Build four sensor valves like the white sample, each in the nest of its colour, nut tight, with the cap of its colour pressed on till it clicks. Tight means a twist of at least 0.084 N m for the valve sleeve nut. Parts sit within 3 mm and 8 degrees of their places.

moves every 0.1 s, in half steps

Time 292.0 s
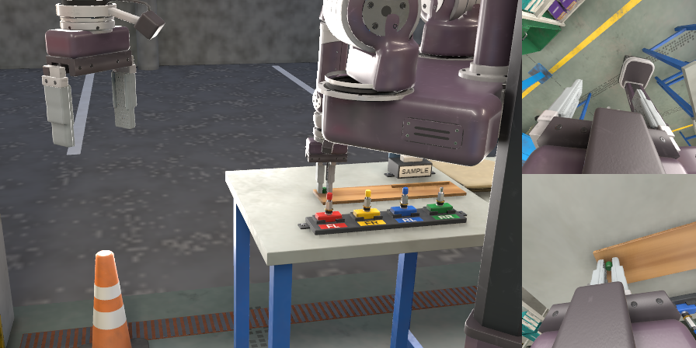C519 R541638614500600500600500510012e547512604 L446555443501600500554499584094e498453452

hold
hold
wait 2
R502482498
R508464496
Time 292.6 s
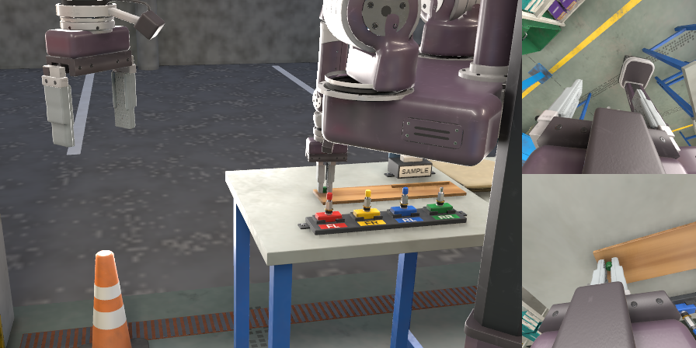C519 R541637614500600500600500510012e547511603 L446555443501600500554499584094e498453452

R536452483e514448512 Le500502500
R567448468e534444517 Le500504500
R595454456
R611464447500498500500
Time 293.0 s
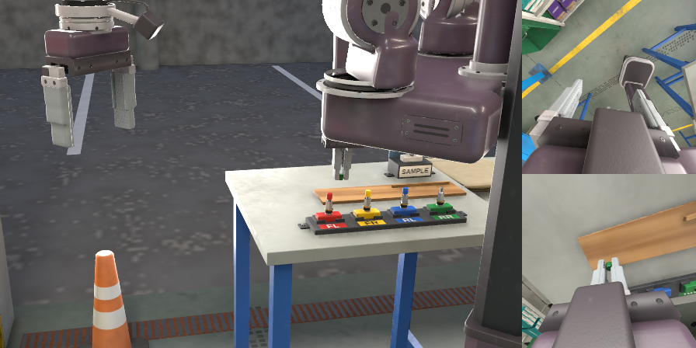C519 R553627608499600500600501510012e554500606 L446556443501600500554499584094e498453452

R617470445
R617470445500498498500
R615470445
R615470445500498496500
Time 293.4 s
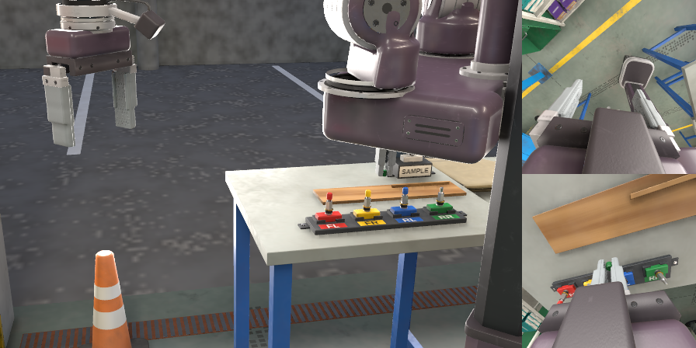C519 R577620597498600501599502512012e576494609 L446555443501600500554499584094e498453452

R613472445
R607472447498498496500
R591478454
R571486464
